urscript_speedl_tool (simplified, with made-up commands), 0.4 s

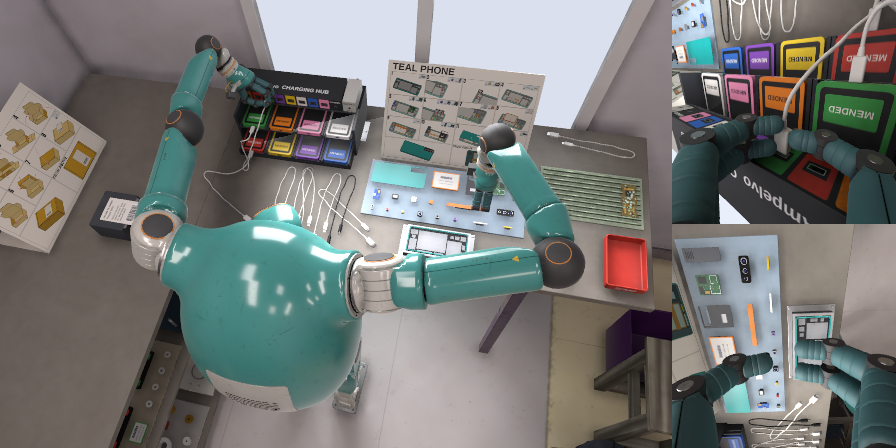R 256 1153 672, -1 100 0, -21 0 -98, 18, tips 0 -18 129, 12 17 130, -12 17 131. L -323 1205 1063, 54 82 -19, -79 57 22, 6, tips 0 12 129, 12 -8 132, -12 -14 132. Base. Camera 1348, -8 88 47, 100 9 0

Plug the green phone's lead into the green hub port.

right: speedl(in_tool([0.000, 0.000, 0.000, 0.00, 0.00, 0.00]), a=5)
right: rq_move(218)
right: set_thumb([0.000, 0.000, 0.000])
right: set_index([0.000, 0.000, 0.000])
right: set_middle([0.000, 0.000, 0.000])
left: speedl(in_tool([0.000, 0.005, 0.000, -0.01, 0.00, 0.00]), a=5)
left: rq_move(255)
left: set_thumb([0.000, 0.000, 0.000])
left: set_index([0.000, 0.000, 0.000])
left: set_middle([0.000, 0.000, 0.000])
set_base([0.000, 0.000, 0.000])
